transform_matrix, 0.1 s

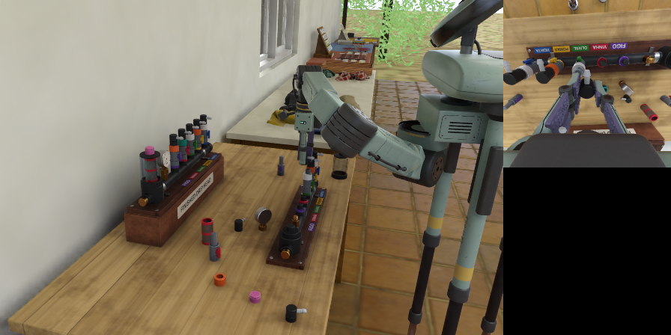R 539 -106 995, 0 1 -100, 21 98 1, 22. Base. Camera 559 1189 1459, 10 -93 -36, -99 -12 2
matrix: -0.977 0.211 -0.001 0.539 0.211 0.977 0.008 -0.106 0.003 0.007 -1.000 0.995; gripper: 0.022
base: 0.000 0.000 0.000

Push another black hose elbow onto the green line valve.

matrix: -0.987 0.160 -0.003 0.523 0.160 0.987 -0.001 -0.121 0.003 -0.002 -1.000 0.988; gripper: 0.011
